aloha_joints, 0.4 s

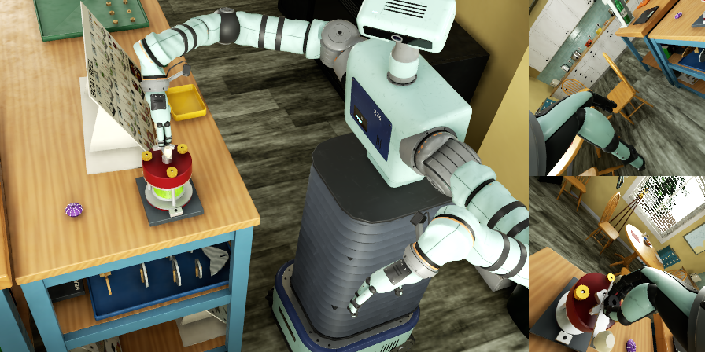R joints 83 56 -52 78 134 -88 -12, 582 -152 192, 0 0 -100, 24 97 0, 15, tips 13 26 104, 20 52 105, 5 55 105. L joints -26 83 64 123 120 -99 53, 356 448 249, 0 0 -100, -100 0 0, 81, tips 13 10 103, 18 -89 104, 3 -90 105. Torso joints 217. Base. Camera 841 877 1188, -32 -61 -73, -92 39 8
[-0.462, 1.451, 1.117, 2.147, 2.102, -1.724, 0.917, 1.00, 0.013, 0.010, 0.103, 0.018, -0.089, 0.104, 0.003, -0.090, 0.105, 1.454, 0.971, -0.911, 1.355, 2.332, -1.540, -0.208, 0.19, 0.013, 0.026, 0.104, 0.020, 0.052, 0.105, 0.005, 0.055, 0.105, 0.217, 0.000, 0.000, 0.000]

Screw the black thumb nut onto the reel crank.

[-0.462, 1.453, 1.116, 2.147, 2.101, -1.723, 0.918, 1.00, 0.013, 0.010, 0.103, 0.018, -0.089, 0.104, 0.003, -0.090, 0.105, 1.479, 1.089, -1.017, 1.607, 1.973, -1.283, 0.361, 0.00, 0.013, 0.044, 0.098, 0.019, 0.045, 0.103, 0.004, 0.045, 0.101, 0.217, 0.000, 0.000, 0.000]
